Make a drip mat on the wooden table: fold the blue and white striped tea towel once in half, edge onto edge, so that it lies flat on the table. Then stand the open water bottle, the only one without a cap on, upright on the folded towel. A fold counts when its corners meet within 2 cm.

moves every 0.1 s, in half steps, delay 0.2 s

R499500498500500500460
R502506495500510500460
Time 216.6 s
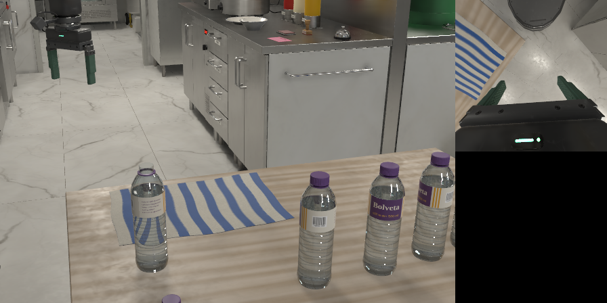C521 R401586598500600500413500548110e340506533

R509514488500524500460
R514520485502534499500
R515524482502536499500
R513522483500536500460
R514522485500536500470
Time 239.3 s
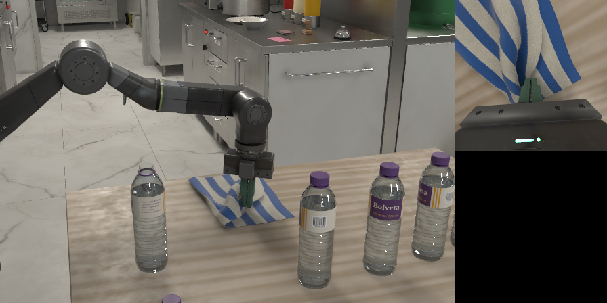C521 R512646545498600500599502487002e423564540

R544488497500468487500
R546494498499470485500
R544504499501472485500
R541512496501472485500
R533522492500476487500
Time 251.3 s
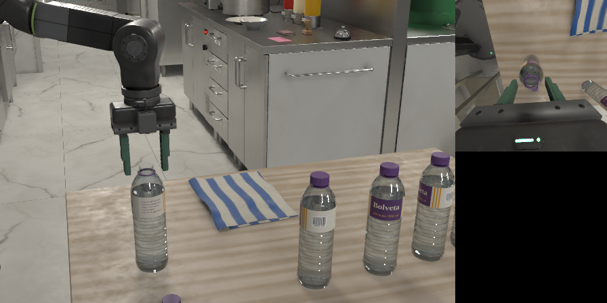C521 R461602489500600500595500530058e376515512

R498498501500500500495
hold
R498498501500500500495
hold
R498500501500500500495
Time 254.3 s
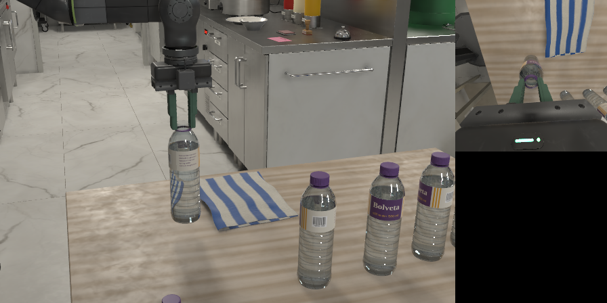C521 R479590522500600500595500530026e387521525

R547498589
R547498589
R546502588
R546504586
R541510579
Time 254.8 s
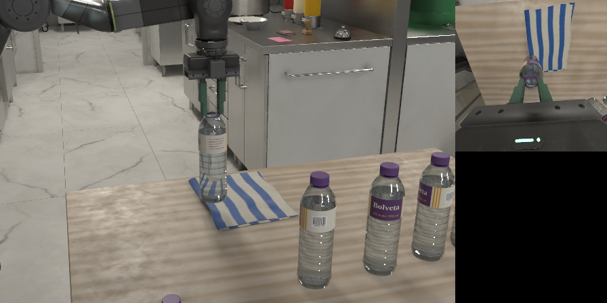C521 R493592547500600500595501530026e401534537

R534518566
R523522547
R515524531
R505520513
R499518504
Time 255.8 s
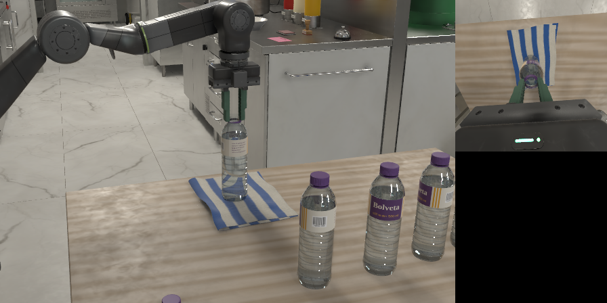C521 R503602564500600500595500530026e412549547

R496500499500500500540
R496500499500500500540
R497500499500500500540
R497500499500500500540
R497498499500500500539
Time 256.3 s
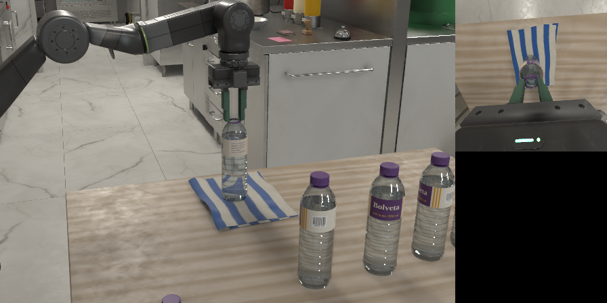C521 R503602564500600500595500530036e411549547

hold
hold
hold
hold
hold
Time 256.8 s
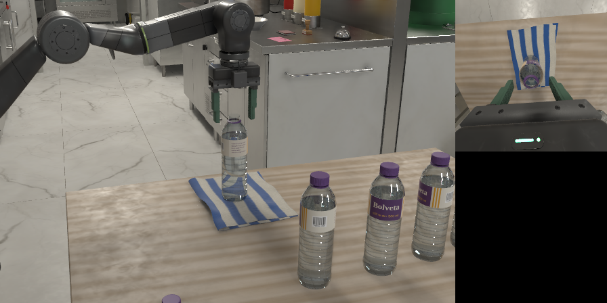C521 R503602564500600500595500530075e412549547

R496484499501500497500
R497460499502500493500
R490438497502500489500
R481428494502500489500
R464430488
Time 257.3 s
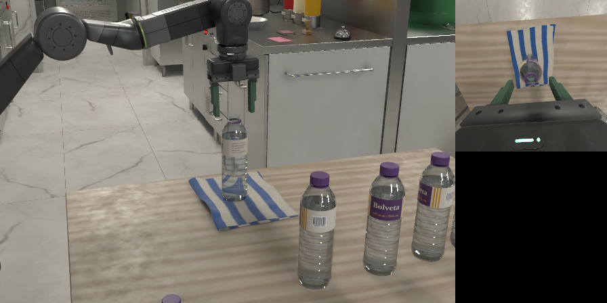C521 R502595564505600501595495530075e408545546

R442448480499500504500
R428460477497500510500
R425466474498500511500
R442474480499500509500
R473488490
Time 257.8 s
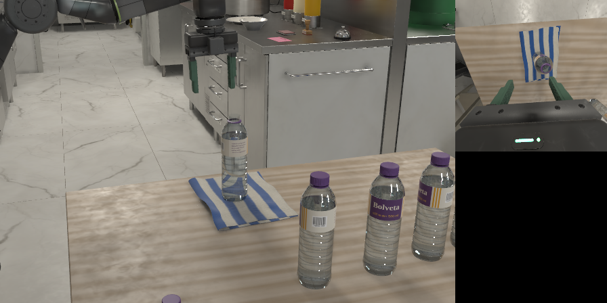C521 R487581559502600500595498530075e395530541

R493498498
hold
hold
hold
hold
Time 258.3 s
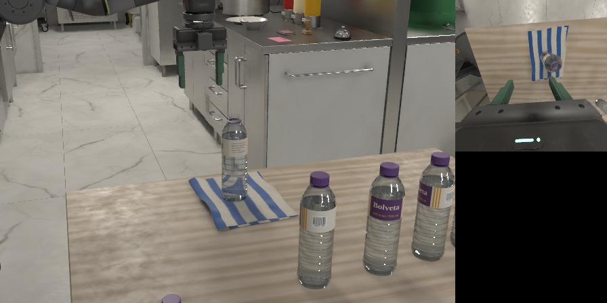C521 R484579558500600500595500530075e393528540

hold
hold
hold
hold
hold
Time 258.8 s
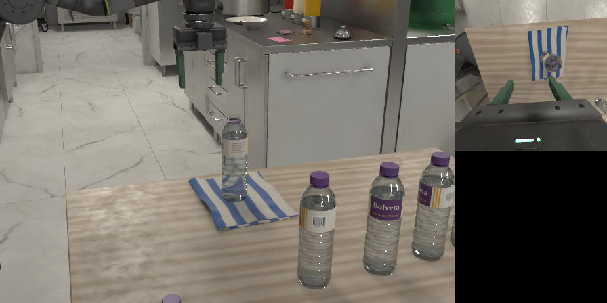C521 R484579558500600500595500530075e393528540

hold
hold
hold
hold
hold
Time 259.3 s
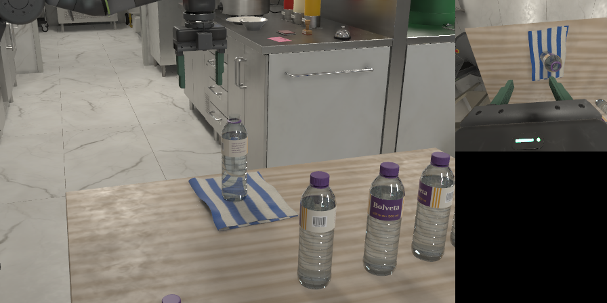C521 R484579558500600500595500530075e393528540

done
